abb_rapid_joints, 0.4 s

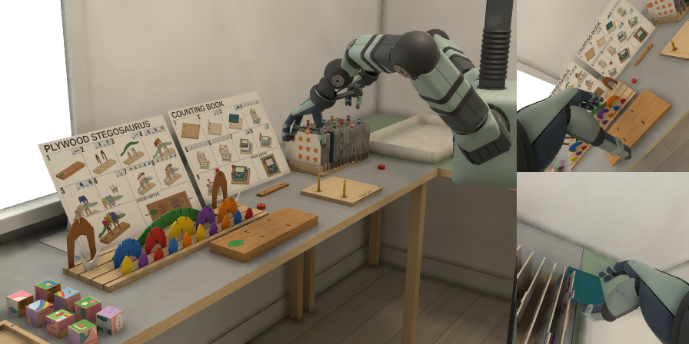R joints 141 50 -21 54 13 -31 -10, 485 -706 190, 11 11 -99, 60 -80 -3, 57, tips 13 7 104, 20 76 105, 6 76 105, -8 34 55. L joints 147 39 55 117 50 -10 -34, 482 131 266, 1 0 -100, -91 41 -1, 81, tips 13 10 103, 18 -89 104, 3 -89 105, -11 -90 102. Torso joints 649. Base. Camera 144 1756 694, 26 -92 -30, -96 -27 0
T_ROB_R: MoveAbsJ [141.4,50.0,-20.6,53.7,12.6,-31.1,-10.3], vmax, fine, tool0;
T_ROB_R: g_MoveTo 56.9;
T_ROB_R: Set_thumb [12.8,6.5,104.3];
T_ROB_R: Set_index [20.0,75.9,105.4];
T_ROB_R: Set_middle [5.5,76.2,105.2];
T_ROB_R: Set_ring [-8.4,33.8,55.5];
T_ROB_L: MoveAbsJ [147.0,39.0,54.9,117.2,49.9,-9.6,-33.7], vmax, fine, tool0;
T_ROB_L: g_MoveTo 80.6;
T_ROB_L: Set_thumb [12.6,10.3,103.3];
T_ROB_L: Set_index [17.8,-89.0,104.3];
T_ROB_L: Set_middle [3.4,-89.5,105.3];
T_ROB_L: Set_ring [-10.6,-90.1,102.1];
Set_torso [648.9];
Set_base [0.0,0.0,0.0];

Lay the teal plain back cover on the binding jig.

T_ROB_R: MoveAbsJ [144.9,52.1,-18.3,56.6,19.6,-28.5,0.6], vmax, fine, tool0;
T_ROB_R: g_MoveTo 23.6;
T_ROB_R: Set_thumb [12.8,23.8,104.4];
T_ROB_R: Set_index [20.0,58.2,105.5];
T_ROB_R: Set_middle [5.5,58.0,105.2];
T_ROB_R: Set_ring [-8.4,33.8,55.6];
Set_base [0.1,0.0,0.0];
